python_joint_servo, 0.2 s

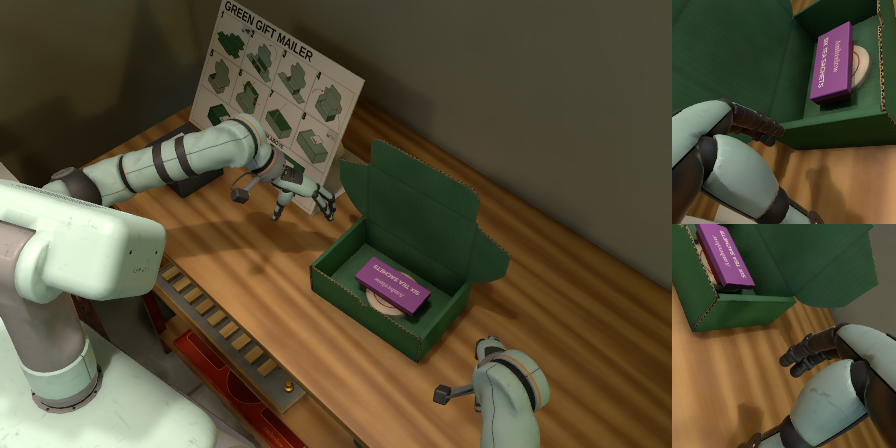R joints 16 53 3 122 88 -97 37, 446 -306 942, 1 2 -100, 91 41 2, 70, tips 13 -2 105, 18 80 105, 3 81 105. L joints 57 43 -38 93 91 -82 18, 555 112 940, 0 0 -100, -61 80 0, 81, tips 13 10 103, 18 -89 104, 4 -90 106. Torso joints 251. Base. Camera -62 -416 1865, 52 38 -76, 58 -81 -1
right.servo_j([0.280, 0.921, 0.050, 2.138, 1.529, -1.690, 0.641])
right.gripper.move(0.070)
right.move_thumb(0.013, -0.002, 0.105)
right.move_index(0.018, 0.080, 0.105)
right.move_middle(0.003, 0.081, 0.105)
left.servo_j([0.998, 0.745, -0.665, 1.619, 1.594, -1.426, 0.318])
left.gripper.move(0.081)
left.move_thumb(0.013, 0.010, 0.103)
left.move_index(0.018, -0.089, 0.104)
left.move_middle(0.004, -0.090, 0.106)
torso.move(0.251)
base.move(0.000, 0.000, 0.000)

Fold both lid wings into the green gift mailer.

right.servo_j([0.320, 0.896, 0.060, 2.072, 1.537, -1.655, 0.702])
right.gripper.move(0.065)
right.move_thumb(0.013, 0.003, 0.105)
right.move_index(0.018, 0.075, 0.105)
right.move_middle(0.003, 0.076, 0.105)
left.servo_j([0.979, 0.748, -0.622, 1.591, 1.594, -1.368, 0.391])
left.gripper.move(0.080)
left.move_thumb(0.013, 0.006, 0.104)
left.move_index(0.018, -0.081, 0.105)
left.move_middle(0.004, -0.085, 0.105)
